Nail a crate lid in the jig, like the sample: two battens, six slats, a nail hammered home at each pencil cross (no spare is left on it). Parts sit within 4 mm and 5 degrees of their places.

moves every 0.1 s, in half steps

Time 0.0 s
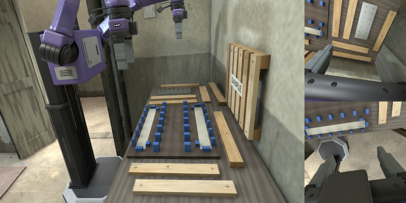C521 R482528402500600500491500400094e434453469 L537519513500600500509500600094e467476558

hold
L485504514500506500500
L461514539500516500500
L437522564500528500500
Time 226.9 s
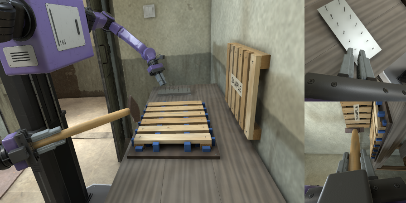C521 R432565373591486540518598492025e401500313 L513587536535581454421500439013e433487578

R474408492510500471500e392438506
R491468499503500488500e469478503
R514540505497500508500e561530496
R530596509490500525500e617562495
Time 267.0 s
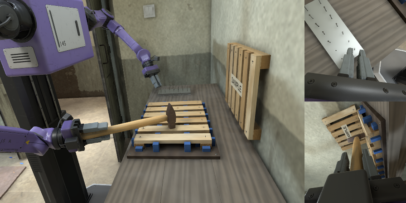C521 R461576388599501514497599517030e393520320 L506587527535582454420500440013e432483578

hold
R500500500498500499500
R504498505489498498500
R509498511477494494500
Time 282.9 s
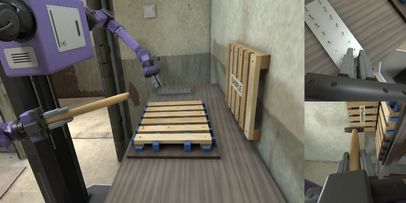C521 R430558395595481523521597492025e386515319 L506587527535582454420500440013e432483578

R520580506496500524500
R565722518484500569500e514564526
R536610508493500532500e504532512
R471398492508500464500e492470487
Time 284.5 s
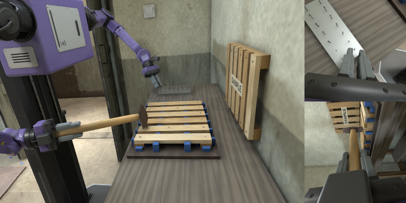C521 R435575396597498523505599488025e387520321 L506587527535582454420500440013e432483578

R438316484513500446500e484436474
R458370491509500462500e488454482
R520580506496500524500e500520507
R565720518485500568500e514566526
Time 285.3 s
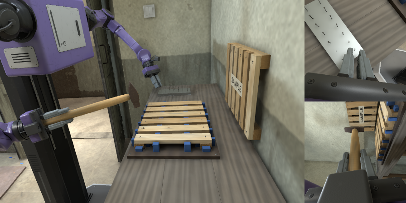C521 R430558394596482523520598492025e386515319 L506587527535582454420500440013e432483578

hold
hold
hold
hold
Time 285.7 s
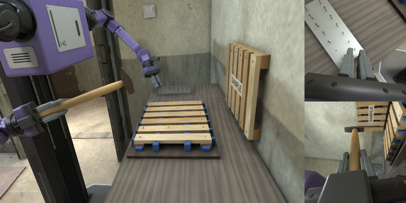C521 R428553394595477523525597493025e386512318 L506587527535582454420500440013e432483578

R497496501502500494500
hold
hold
hold
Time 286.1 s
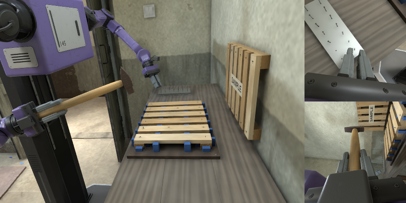C521 R428553394595477523525596493025e386512318 L506587527535582454420500440013e432483578

R546648514489500541500
R574750524482500572500e513578531
R538628511491500535500
R473404494507500468500
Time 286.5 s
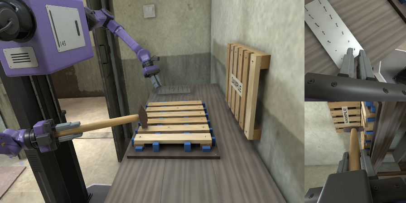C521 R435576396597497523506599488025e387521322 L506587527535582454420500440013e432483578

R439318483513500446500
R461370490509500458500
R522580507495500518500e502526508
R565722518485500568500e510566528
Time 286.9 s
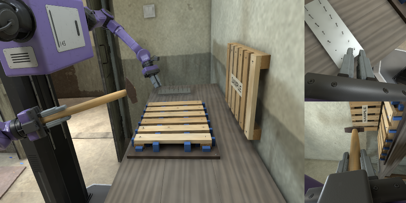C521 R431564395597488523515598490025e386515319 L505587527535582454420500440013e432483578

R534608506493500532500
R472398491509500462500
R439318483514500444500
R461370490509500465500
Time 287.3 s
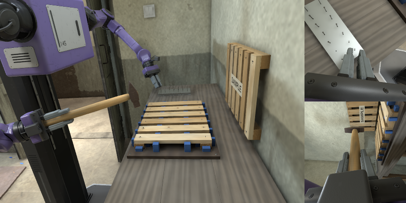C521 R430559395595481523522597491025e386516319 L506587527535582454420500440013e432483578

R522580507495500525500e501518506
R565720518483500571500e511562527
R533608508493500532500e501532513
R470396491509500465500e493472488
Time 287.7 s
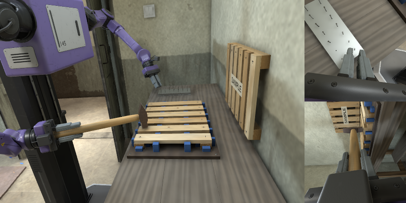C521 R435576396597497524506599488025e387521322 L506587527535582454420500440013e432483578

R438316484513500446500
R461370490509502462500
R522580507495502525500
R565722518486500570500
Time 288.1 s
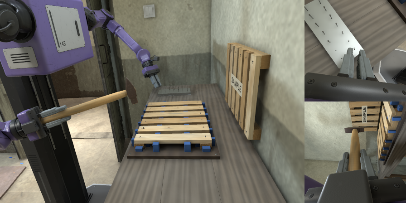C521 R431565395597489523514598490025e386515319 L505587527535582454420500440013e432483578

R533608508492500533500e503532514
R470398491508500464500e491470489
R436316483513500446500
R458370491509500462500
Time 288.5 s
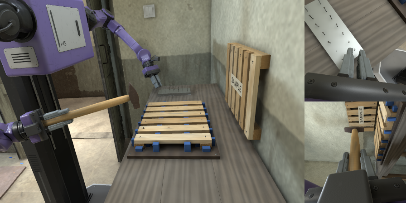C521 R429559395596482522520598491025e386516319 L506587527535582454420500440013e432483578

R523578506496500524500
R571720517484500569500
R539606507493500532500e505532513
R470398491508500464500e492474490
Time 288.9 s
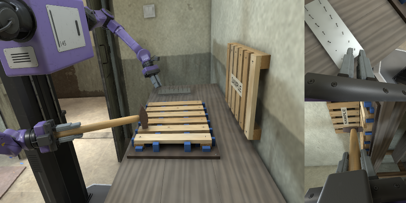C521 R435576396597498523505599488025e387521322 L506587527535582454420500440013e432483578

R435316485513500446500e485440475
R455370491509500462500
R522578507495500525500
R570720518484500569500
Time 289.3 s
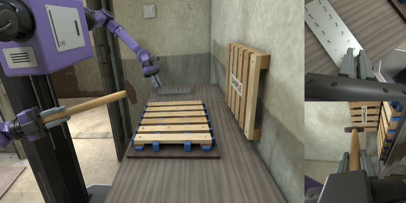C521 R431565395597489523514598490025e385515319 L505587527535581454420500440013e432483578

R538606509493500532500e504532512
R470396491508500464500e491472489
R434316484513500446500
R447346488
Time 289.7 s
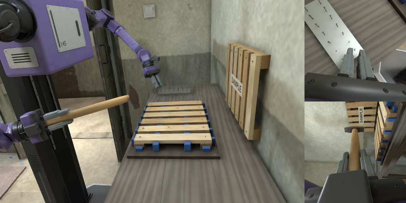C521 R429559394596482522520597491025e385516319 L506587527535582454420500440013e432483578

R475430495506500477500
hold
hold
hold
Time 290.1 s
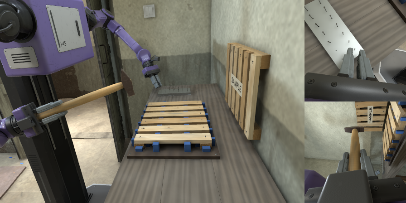C521 R428554394595478522524597492025e385513318 L506587527535582454420500440013e432483578

R499494502501500491500
hold
hold
hold
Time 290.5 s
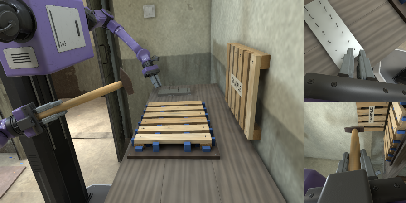C521 R427554394595476522526596493025e385513318 L506587527535582454420500440013e432483578

R502496501502498494500
R507522505501498503500
R546646514492498543500
R576744520485500575500e513572531
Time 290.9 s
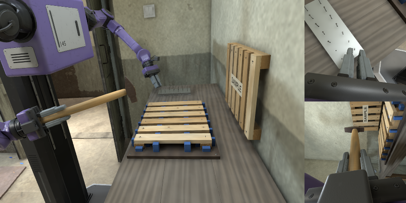C521 R431564395596487523515598491025e385515319 L506587527535582454420500440013e432483578

R538614509495500533500
R470400491509500462500
R435318485514500444500
R458368491510500456500
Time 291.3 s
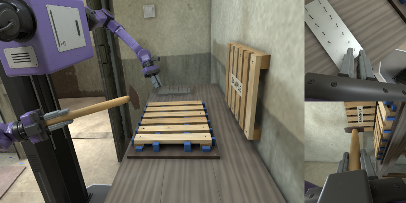C521 R429559395596482523520598492025e386515319 L506587527535582454420500440013e432483578

R522578507496500519500
R568720517485500568500e512562525
R536606508493500532500e501530513
R470396491509500462500e489470488
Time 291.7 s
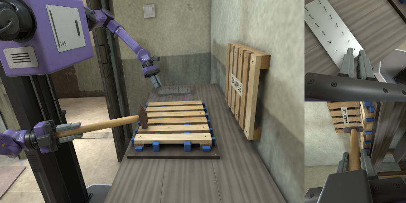C521 R435576396597498523505599489025e387521322 L506587527535582454420500440013e432483578

R435316485512500443500
R455368491510500456500
R522578507495500518500
R570722518485500568500
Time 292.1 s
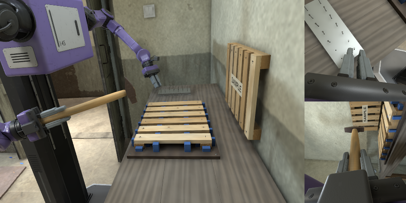C521 R430565395597488523515598491025e385515319 L505587527535581454420500440013e432483578

R538608509493500532500e505530511
R471396492509500462500e492472487
R435316485514498444500
R455368491510500456500
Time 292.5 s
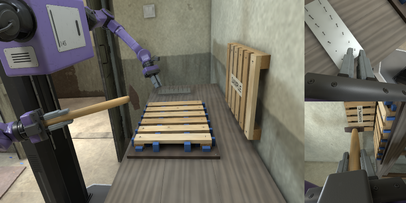C521 R429559395596482523520598492025e385515319 L506587527535582454420500440013e432483578

R522578507496500517500
R570722518485500568500
R539608507493500532500e505530511
R471396492508500464500e490468486
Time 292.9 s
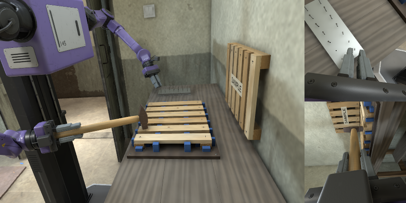C521 R435577396597498523505599489025e387521322 L506587527535582454420500440013e432483578

R435316485512500443500e485438473
R455368491510500456500
R522578507496500517500
R568722517485500568500
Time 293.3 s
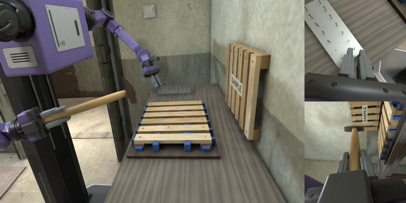C521 R430565395597488523515598491025e385515319 L505587527535581454420500440013e432483578

R536608508493500532500
R471396492509498462500
R435314485512498443500e488438472
R458368491510500456500
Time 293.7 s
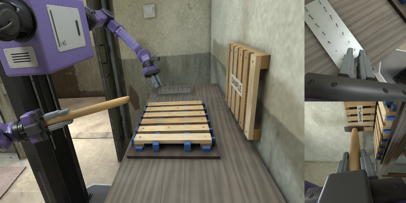C521 R429559395596482523520598492025e386515319 L506587527535582454420500440013e432483578

R522578507498500518500
R570722518485500568500e511568530
R538606509493500532500e504530512
R471398492508500464500e492470487
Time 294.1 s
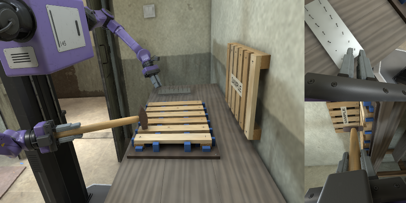C521 R435577396597498523505599489025e386521322 L506587527535582454420500440013e432483578

R435316485512500443500
R449344489512500447500
hold
hold
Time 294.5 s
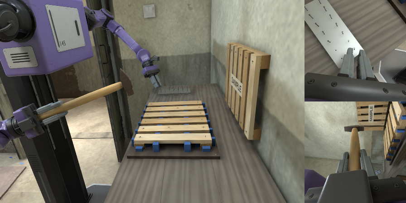C521 R427554395594476523526596494025e385514319 L505587527535582454420500440013e432483578

hold
hold
R497496501
hold
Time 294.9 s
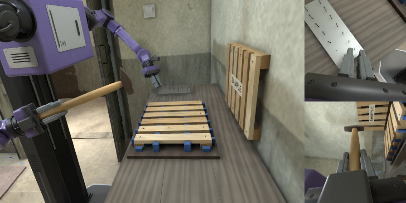C521 R427554395594476523526596494025e385513319 L506587527535582454420500440013e432483578

L502510497503500502500
L507528493508500506500
L511538491510500507500
L509534494
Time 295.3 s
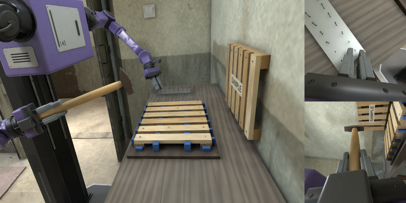C521 R427554394594476523526596494025e385513319 L507591526533584457420500440013e434486578

L504524498
hold
hold
hold
hold
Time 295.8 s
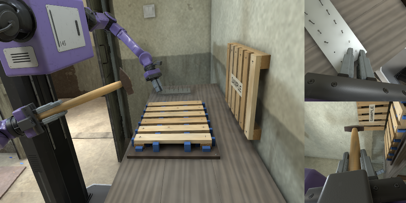C521 R427554395594476523527596494025e385513319 L507593526532585458420500440013e436488577

L500500500500500500495
hold
L500500500500500500497
hold
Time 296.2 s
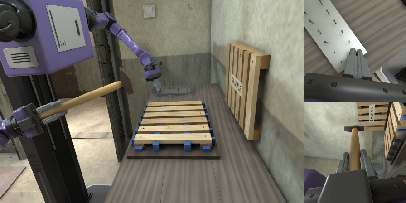C521 R427554395594476523526596494025e385513319 L507593526532585458420500440002e436488577

hold
hold
hold
L500500500500500500504
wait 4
R518500510497496505500 L497494498490500493500
R534504518494492513500 L497486498480500486500
R549508528491490523500 L497480501480500486500
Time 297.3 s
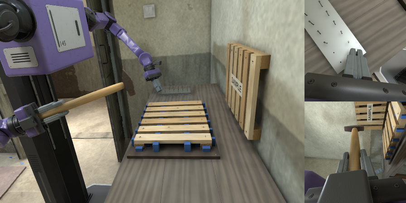C521 R429555396595480525522597493025e386512318 L507592525534582454420500440002e435488577

R553510532490488525500 L501476503488498489500
R549522531490488522500 L502482497490500490500
R541538525492490516500 L507490490488500489500
R528538516494494508500 L507498490488500492500
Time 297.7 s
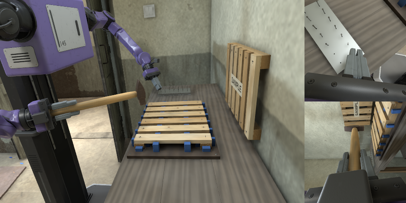C521 R437558400595497532507599488025e388509316 L507589525539576448420500440002e433486578

L506504495
R507508505 L502518497
L500532500
L500532500
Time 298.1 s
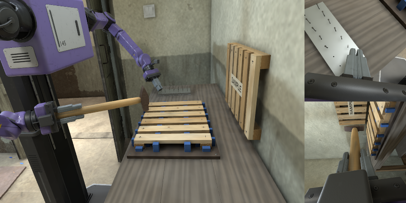C521 R439562401595500533504599486025e388511317 L508591524541573446420500440003e434488578

L497524501
L499484502502500501504
L499436497
L493414468502502501500
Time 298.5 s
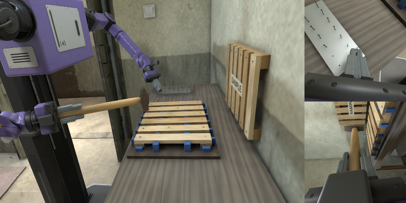C521 R439562402595501533504599486025e388511317 L508590524541574446420500440001e433488578

L484420431502506501490
L474450395502510501500
L474474378502514501500
L472490367502514501500
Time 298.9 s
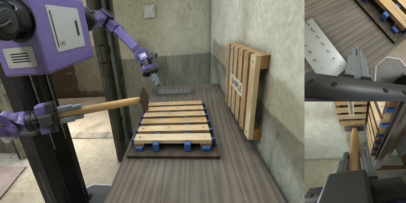C521 R439562401595500533504599486025e388511317 L505580511538575445418500443001e433483578

L471496364500514500500
L470496359500514500500
L470496359501514498500
L472496357503514499500e545590480
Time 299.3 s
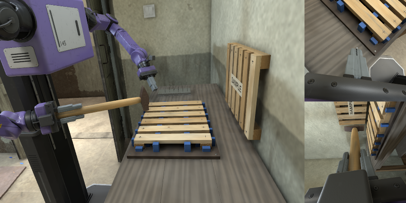C521 R439562402595500533504599486025e388511317 L500579489532575442413499450001e439492576

L472498360503514499500
L472498360503514499500
L472496360503514499500
L469496358502514501500
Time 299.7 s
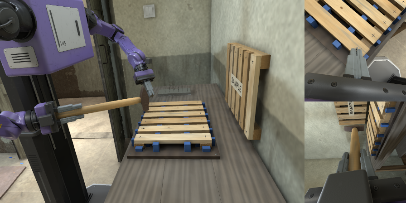C521 R439562402595501533504599486025e388511317 L495579467528576441409500458001e447508571

L469496358502514501500e559606424
L469498358502514501500e558602411
L469496358502514501500e558594401
L471506362502514501500e555584395
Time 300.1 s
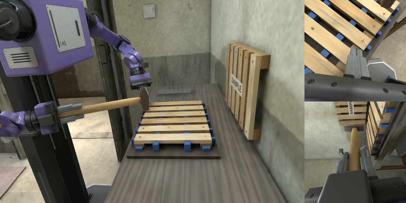C521 R439562401595500533504599486025e388511317 L491579445523577440407500464001e456525558

L475522369500514500500e548574390
L482528398e535556410
L490520437e519534443
L495510472500502500500e508514474
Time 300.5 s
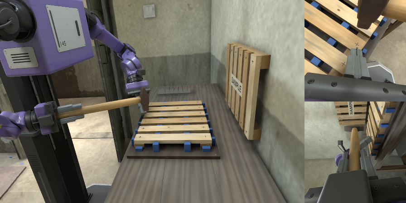C521 R439562401595500533504599486025e388511317 L488583427519577439405500470001e463535543

Le501504491
hold
hold
hold
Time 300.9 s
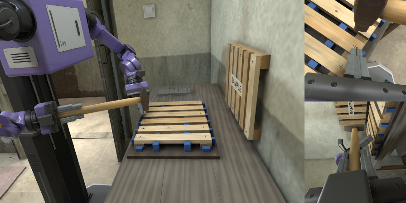C521 R439562402595500533504599486025e388511317 L487583426519577439404500470001e463535542

L505502486489500495500
L509506477478500493500
L509508477478500493500
L506508485
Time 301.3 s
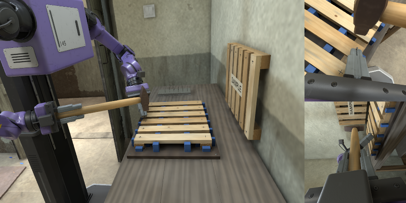C521 R439562401595500533504599486025e388511317 L488584423521572433404500470001e461537542

L502508494
L499510497
L500508500
hold
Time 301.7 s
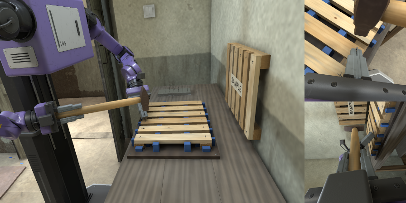C521 R439562401595500533504599486025e388511317 L489584422521569431404500471001e460538542

hold
hold
R497496515
R492496529499500494500
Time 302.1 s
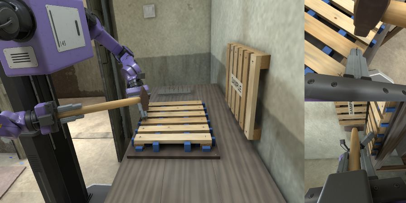C521 R439562402595500533504599486025e388511317 L489585422521569431404500471001e460538542

R491496530
hold
hold
hold
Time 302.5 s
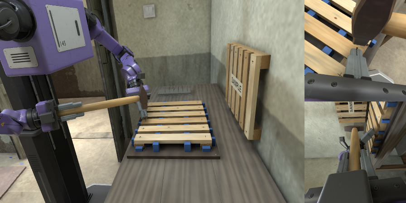C521 R438562405595501533504599485025e388514318 L489585422521569431404500471001e460538542

hold
R501562503
R499604504499500494500e495568533
R501554503
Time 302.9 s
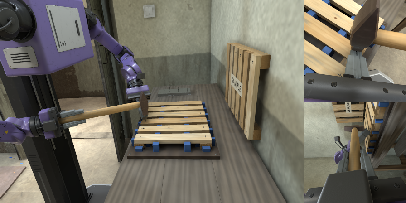C521 R438570406594498533507599485025e388519320 L489585422521569431404500471001e460538542

R501458498
R502422497
R502434497
hold
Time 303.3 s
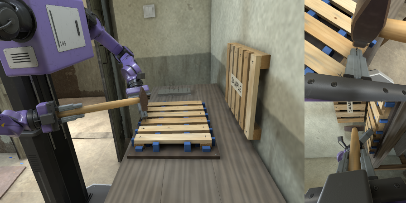C521 R438562406594501533504599484025e388514318 L489585422521569431404500471001e460538542

hold
hold
hold
hold
R501556503
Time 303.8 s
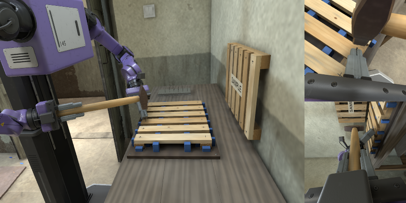C521 R438562405595501533505599484025e388514318 L489585422521569431404500471001e460538542

R499596504
R501550503
R501460498
R502426497
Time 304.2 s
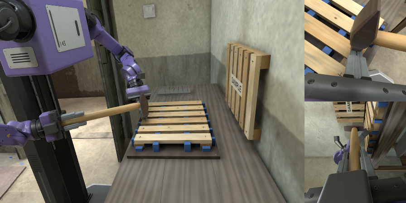C521 R437569406594499533506599485025e388520321 L489585422522569431404500470001e460538542

R502436497
hold
hold
hold
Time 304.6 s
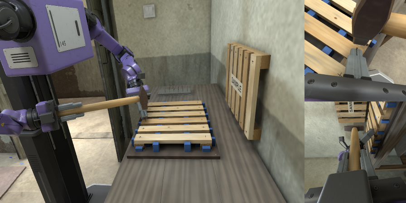C521 R438562405595501533505599484025e388514318 L489585422522569431404500471001e460538542

R502496501502500494500
hold
hold
R498566503e491544520
R498610506
